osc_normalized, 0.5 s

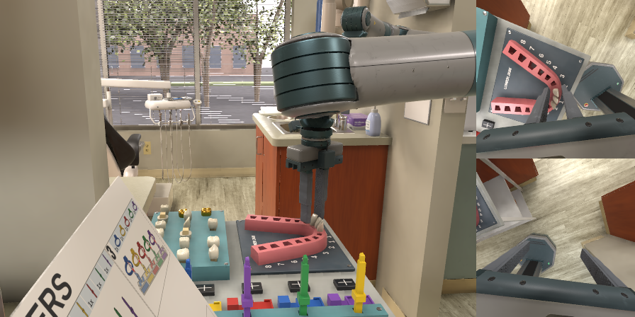R 477 -213 228, 0 0 -100, 0 -100 0, 128. L 468 205 26, 0 0 -100, -50 -86 0, 31. Base. Camera 246 1055 374, 42 -87 -24, -90 -44 0

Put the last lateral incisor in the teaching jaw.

[0.000, 0.000, 0.000, 0.000, 0.000, 0.000, -1.00, 0.322, 0.198, 0.134, -0.001, -0.002, -0.207, 0.52, 0.000, 0.000, 0.000]
